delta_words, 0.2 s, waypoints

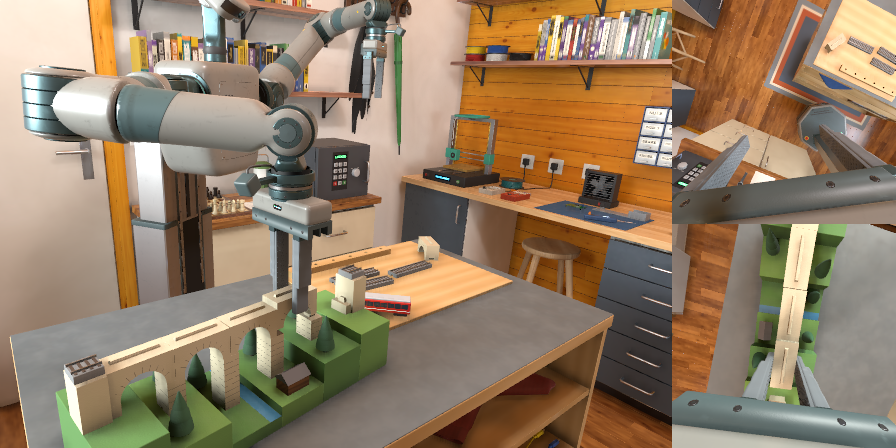R -59 325 658, 1 100 0, -70 0 71, 36. L 123 35 1612, 0 100 0, -35 0 -94, 128. Base. Camera 470, 1 29 96, 100 -4 0

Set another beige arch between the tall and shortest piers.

R right 1 down 5 tipaway 0 close 36 L right 1 tipaway 0 B500500500
